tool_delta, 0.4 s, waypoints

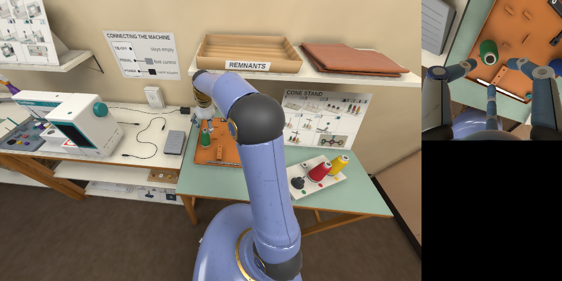R -24 511 522, 2 99 13, 100 -1 -7, 57, tips 0 -36 146, 32 18 146, -32 18 147. Base. Camera 1469, 0 77 64, 100 0 0

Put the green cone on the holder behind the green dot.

R504492518500500500501t500500500i500500500m500500500 B500500500
